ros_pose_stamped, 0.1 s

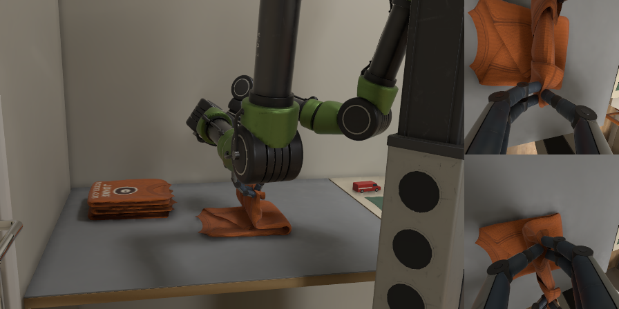R 509 -146 925, -21 -19 -96, -57 -77 28, 0, tips 0 -6 142, 12 7 145, -12 8 145. L 388 -60 924, -2 -32 -95, -53 -80 28, 0, tips 0 7 142, 12 -9 145, -12 -9 145. Base. Camera -412 794 1307, 70 -67 -24, -69 -72 2
right_pose: {position: {x: 0.5085, y: -0.1462, z: 0.9251}, orientation: {x: 0.939, y: -0.313, z: -0.073, w: 0.124}}
right_gripper: {position: 0.0000}
right_thumb: {thumb_x: 0.0000, thumb_y: -0.0057, thumb_z: 0.1415}
right_index: {index_x: 0.0115, index_y: 0.0072, index_z: 0.1447}
right_middle: {middle_x: -0.0115, middle_y: 0.0082, middle_z: 0.1453}
left_pose: {position: {x: 0.3876, y: -0.0598, z: 0.9242}, orientation: {x: 0.948, y: -0.272, z: 0.034, w: 0.159}}
left_gripper: {position: 0.0000}
left_thumb: {thumb_x: 0.0000, thumb_y: 0.0071, thumb_z: 0.1420}
left_index: {index_x: 0.0115, index_y: -0.0088, index_z: 0.1448}
left_middle: {middle_x: -0.0115, middle_y: -0.0094, middle_z: 0.1448}
base: {forward: 0.0000, left: 0.0000, turn_left: 0.000}

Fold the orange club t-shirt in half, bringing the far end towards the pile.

right_pose: {position: {x: 0.4962, y: -0.1627, z: 0.9432}, orientation: {x: 0.941, y: -0.313, z: -0.072, w: 0.103}}
right_thumb: {thumb_x: 0.0000, thumb_y: 0.0098, thumb_z: 0.1335}
right_index: {index_x: 0.0115, index_y: -0.0071, index_z: 0.1375}
right_middle: {middle_x: -0.0115, middle_y: -0.0071, middle_z: 0.1380}
left_pose: {position: {x: 0.3748, y: -0.0767, z: 0.9431}, orientation: {x: 0.950, y: -0.275, z: 0.047, w: 0.143}}
left_thumb: {thumb_x: 0.0000, thumb_y: -0.0092, thumb_z: 0.1337}
left_index: {index_x: 0.0115, index_y: 0.0050, index_z: 0.1377}
left_middle: {middle_x: -0.0115, middle_y: 0.0057, middle_z: 0.1377}
